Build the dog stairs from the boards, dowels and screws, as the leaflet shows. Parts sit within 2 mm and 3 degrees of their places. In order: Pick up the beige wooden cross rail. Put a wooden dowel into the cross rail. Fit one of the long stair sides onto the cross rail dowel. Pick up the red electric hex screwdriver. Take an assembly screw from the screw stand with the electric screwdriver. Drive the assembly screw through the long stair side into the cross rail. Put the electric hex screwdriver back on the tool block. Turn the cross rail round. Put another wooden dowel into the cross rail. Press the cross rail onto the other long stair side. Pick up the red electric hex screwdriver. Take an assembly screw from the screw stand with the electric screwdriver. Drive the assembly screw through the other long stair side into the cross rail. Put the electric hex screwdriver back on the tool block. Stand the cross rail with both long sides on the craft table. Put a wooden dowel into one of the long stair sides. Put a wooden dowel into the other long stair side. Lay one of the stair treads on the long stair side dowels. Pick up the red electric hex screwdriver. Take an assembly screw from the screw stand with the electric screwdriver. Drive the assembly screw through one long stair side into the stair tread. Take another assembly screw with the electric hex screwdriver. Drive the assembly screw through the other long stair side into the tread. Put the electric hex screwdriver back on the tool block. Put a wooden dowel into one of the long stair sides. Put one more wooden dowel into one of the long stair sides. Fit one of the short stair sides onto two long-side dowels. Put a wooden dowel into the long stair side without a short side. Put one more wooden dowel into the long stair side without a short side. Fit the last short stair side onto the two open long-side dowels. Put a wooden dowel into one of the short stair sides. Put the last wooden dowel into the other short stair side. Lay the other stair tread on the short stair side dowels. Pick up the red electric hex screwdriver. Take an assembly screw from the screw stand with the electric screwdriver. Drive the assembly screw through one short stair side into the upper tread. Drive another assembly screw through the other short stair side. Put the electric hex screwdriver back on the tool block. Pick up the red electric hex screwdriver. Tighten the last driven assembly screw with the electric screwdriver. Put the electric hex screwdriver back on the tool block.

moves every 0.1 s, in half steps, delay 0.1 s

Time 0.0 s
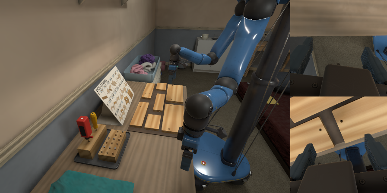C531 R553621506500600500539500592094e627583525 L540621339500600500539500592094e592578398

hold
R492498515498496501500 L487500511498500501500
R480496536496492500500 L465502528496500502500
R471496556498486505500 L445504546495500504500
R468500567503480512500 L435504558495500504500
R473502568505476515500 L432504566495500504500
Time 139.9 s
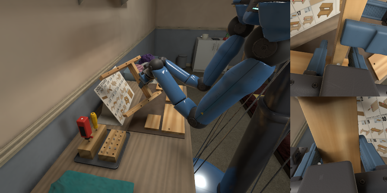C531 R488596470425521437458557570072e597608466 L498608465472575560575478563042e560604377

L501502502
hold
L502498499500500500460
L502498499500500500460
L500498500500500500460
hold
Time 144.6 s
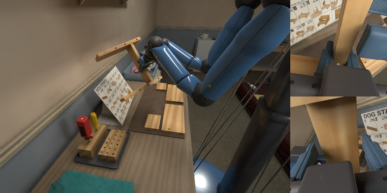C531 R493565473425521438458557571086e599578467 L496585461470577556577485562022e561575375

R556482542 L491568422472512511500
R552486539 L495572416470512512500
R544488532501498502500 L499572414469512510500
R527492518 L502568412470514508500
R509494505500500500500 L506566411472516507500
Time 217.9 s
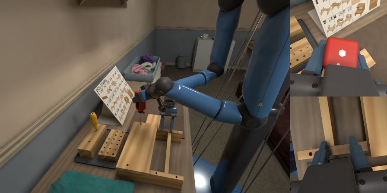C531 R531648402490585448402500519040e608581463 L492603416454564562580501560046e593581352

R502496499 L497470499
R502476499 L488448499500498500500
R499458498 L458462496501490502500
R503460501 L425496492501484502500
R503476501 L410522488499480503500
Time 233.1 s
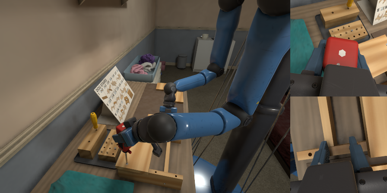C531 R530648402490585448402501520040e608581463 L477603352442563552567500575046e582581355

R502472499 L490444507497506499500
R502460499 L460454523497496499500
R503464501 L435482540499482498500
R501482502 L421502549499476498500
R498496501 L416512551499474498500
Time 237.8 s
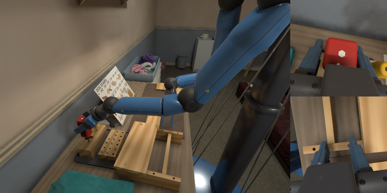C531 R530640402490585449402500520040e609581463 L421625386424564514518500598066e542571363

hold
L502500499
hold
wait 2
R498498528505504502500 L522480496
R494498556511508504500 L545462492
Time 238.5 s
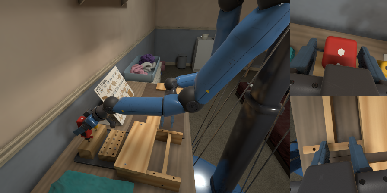C531 R530640404488586450402499521040e610581464 L423624386424564514518500598080e545573363

R488506572513510505500 L559456489
R481514580518512505500 L566462490498502496460
R479518572517510503500 L573500496496502487460
R482516555514508502500 L577544503495504476460
R489510532 L571572506494504469500
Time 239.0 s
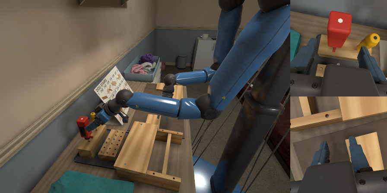C531 R526643421482591462404493529040e613581464 L440619384429569513519501598080e558578360

L562582508493504466500
L552582511493504468460
L542578509495504476464
L527568505498504486500
L512556501499502494500
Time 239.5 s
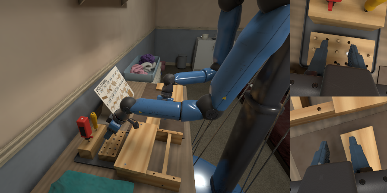C531 R525644424481592465405492530040e613581463 L454641387450586512523500597040e561578361

L504532500
hold
L500500500
hold
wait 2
L500516500499500498500
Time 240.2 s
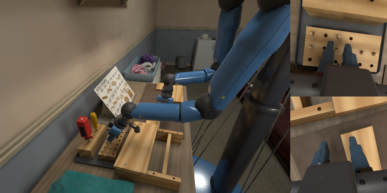C531 R525644424481592465405492530040e613581463 L455647387451586512524500597020e559578361

L500534500
L498534501
L500526500
hold
L502502499
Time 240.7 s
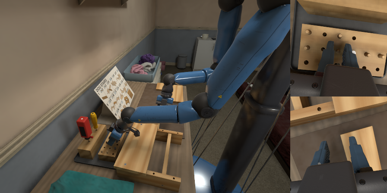C531 R525644424481592465405492530040e613581463 L455654387452587511524500597020e557577362

hold
L500500500500500500480
hold
hold
hold
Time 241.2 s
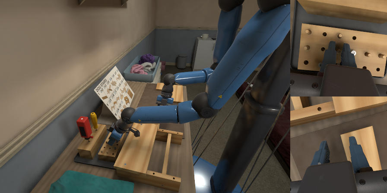C531 R525644424481592465405492530040e613581463 L455654387452587511524500597008e557577362

hold
hold
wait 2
L500478500
L501458502
L507456505498506501500
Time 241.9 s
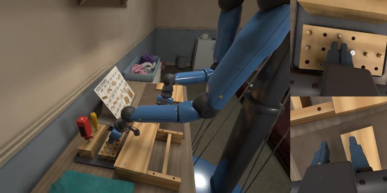C531 R525644424481592465405492530040e613581463 L455651387452587512524500597006e557577362

L516462510497514499500
L522470518496524500500
L527480525494532501500
L530484526494534501500
L530484526496534500500
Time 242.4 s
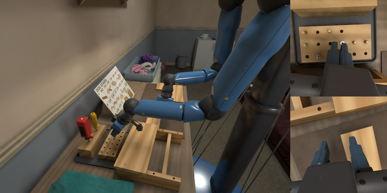C531 R525644424481592465405492530040e613581463 L460642391454587517543504590006e563579361

L532484525497534499500
L532482525498536501500
L532480525498536501500
L532480525498534501500
L532480525498534501500
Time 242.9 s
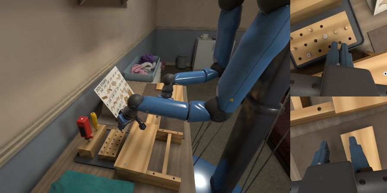C531 R525644424481592465405492530040e613581463 L469637398461588529570507571006e568580360

L534480524498536501500
L538480524498536501500
L540482523498534501500
L543484519500534500500
L546486518500536500500
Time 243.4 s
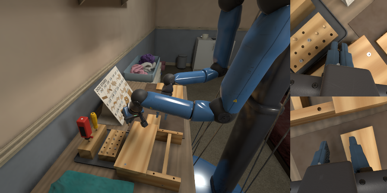C531 R525644424481592465405492530040e613581463 L479632405472588538589510544006e572581359

L550488516500536500500
L553490514499534498500
L558494510499534498500
L562496508501536497500
L570502507500536496500
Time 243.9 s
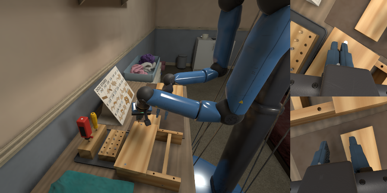C531 R525644424481592465405492530040e613581463 L494630408486588545599509512006e577581357

L574504502500534496500
L581508499501534493500
L586512494503534492500
L589516491502532490500
L584522491502530490500
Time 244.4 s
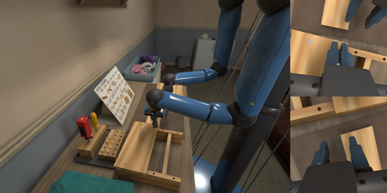C531 R525644424481592465405492530040e613581463 L516632408506588547598504480006e586581354

L556532493501520493500
L527538496
L508526498501502497500
hold
hold
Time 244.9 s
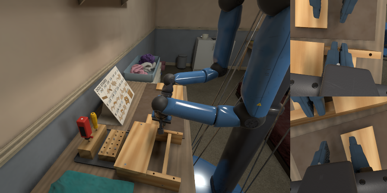C531 R525644424481592465405492530040e613581463 L526639407517587547595500468006e592581353

hold
L500510496500500504500
L500520491502500508500
L500520491
L500514496
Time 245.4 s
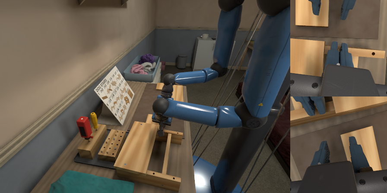C531 R525644424481592465405492530040e613581463 L526642406514587548595503468006e593581352

L502512499
L500510500
L500506500
hold
hold
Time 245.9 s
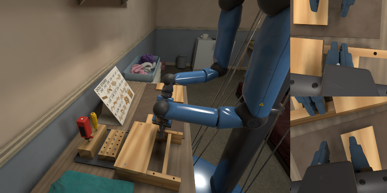C531 R525644424481592465405492530040e613581463 L526644405513587548595503468006e593581352

hold
L500512500
L500520500
L500524500
L500524500
L498510501
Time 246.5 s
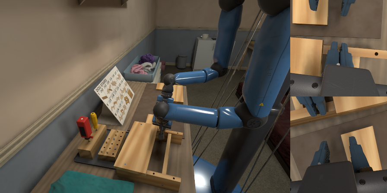C531 R526644424481592465405492530040e613581463 L526646405513587548595504468006e593581352

L500498500497500499514
L500496500
L500496500500500500500
hold
hold
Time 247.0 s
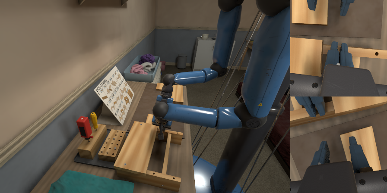C531 R525644424481592465405492530040e613581463 L526646405514587548595503468008e593581352

hold
L498498501
L498484501
L502470499
L514478498500500496500
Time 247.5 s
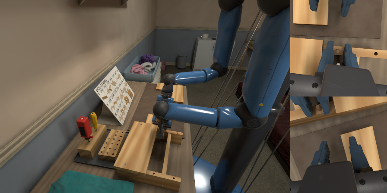C531 R525644424481592465405492530040e613581463 L526644405513587548595503468020e593581352

L524494500499500494500
L518510500500500496500
L506522499
L500526500
L500528500
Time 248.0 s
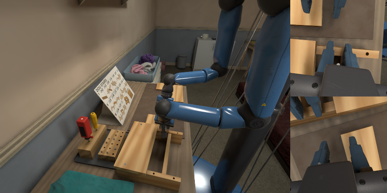C531 R525644424481592465405492530040e613581463 L530643405516586548595500468019e595580352

L500536500
L500536500
L500516500
L500492500
L498470501
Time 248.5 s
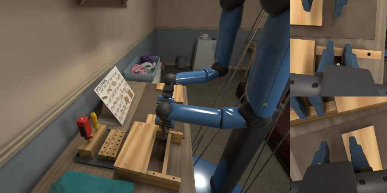C531 R526644424481592465405492530040e613581463 L530644405515586548595501468020e595581352

L498452501
L504466498
hold
L503498501
hold
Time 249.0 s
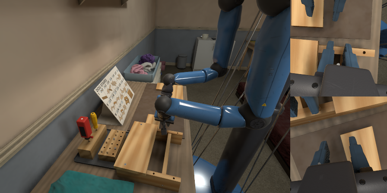C531 R525644424481592465405492530040e613581463 L530638405516586548595500468020e596581351

L492500502500498500500
L466500503500488500500
L438500505498478501500
L419500506498470501500
L405500506498466501500
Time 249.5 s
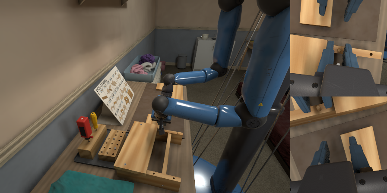C531 R525644424481592465405492530040e613581463 L523638406512587549597500476020e592581353

L400500504498462501500
L397498503498462501500
L400498499500462500500
L401500497501462502500
L402500494499464503500
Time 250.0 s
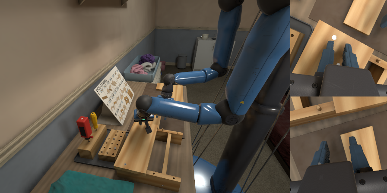C531 R525644424481592465405492530040e613581463 L495637407495587549599500511020e576581358

L404498493499464503500
L404498490501462502500
L408502489500462500500
L418510486500466500500
L430522487501470502500
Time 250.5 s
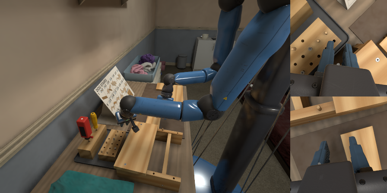C531 R525644424481592465405492530040e613581463 L469638404478587544590500544020e559578361

L456538492500480500500
L482546495500490500500
L496532497
hold
hold
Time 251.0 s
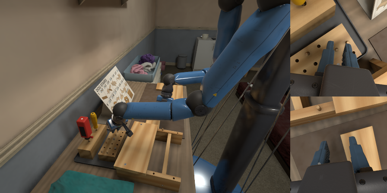C531 R525644424481592465405492530040e613581463 L458647402471587541581500558020e551575362

hold
L503518501
L503536501
L500536500
L500526500
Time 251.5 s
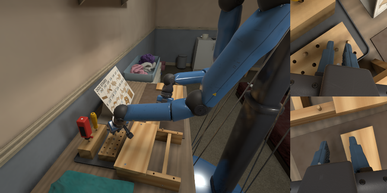C531 R525644424481592465405492530040e613581463 L459651402471587541581500558020e550575363

L502514499
hold
hold
L500498500498500501480
hold
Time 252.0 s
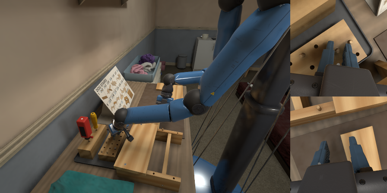C531 R525644424481592465405492530040e613581463 L459654402471587541581500558020e548574363

hold
hold
hold
hold
hold
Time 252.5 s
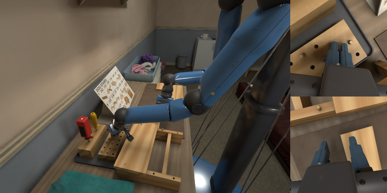C531 R525644424481592465405492530040e613581463 L458654402471587540581501558006e549574363

hold
L500478500
L503456501
L512446501501504502500
L526446503502510504500
